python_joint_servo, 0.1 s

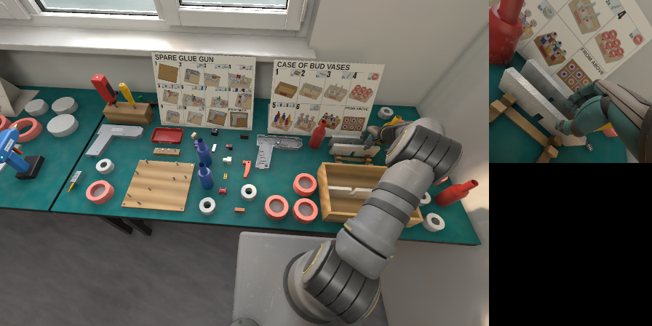R joints 34 57 0 73 51 26 -76, 575 -268 82, 0 0 -100, 100 -1 0, 26, tips 13 20 105, 18 59 105, 3 59 106. Torso joints 533. Base. Head 4 57. Camera 9 163 771, 54 4 -84, 7 -100 0
arm.servo_j([0.601, 1.001, -0.003, 1.281, 0.893, 0.457, -1.331])
arm.gripper.move(0.026)
arm.move_thumb(0.013, 0.020, 0.105)
arm.move_index(0.018, 0.059, 0.105)
arm.move_middle(0.003, 0.059, 0.106)
torso.move(0.533)
base.move(0.000, 0.000, 0.000)
head.move(0.074, 1.001)

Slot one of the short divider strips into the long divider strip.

arm.servo_j([0.617, 1.045, 0.024, 1.266, 0.906, 0.428, -1.367])
arm.move_thumb(0.013, 0.021, 0.105)
arm.move_middle(0.003, 0.059, 0.105)
